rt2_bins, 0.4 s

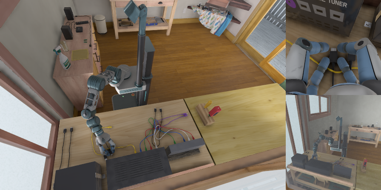R 297 711 28, -27 72 -64, 82 -18 -54, 34, tips 0 -26 156, 25 0 156, 0 26 156, -26 0 156. Base. Camera 180 956 1083, -20 -54 -82, -96 26 7

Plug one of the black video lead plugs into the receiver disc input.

0 128 128 125 128 128 128 218 128 128 128 128 128 128 128 128 128 128 128 128 128 128 128
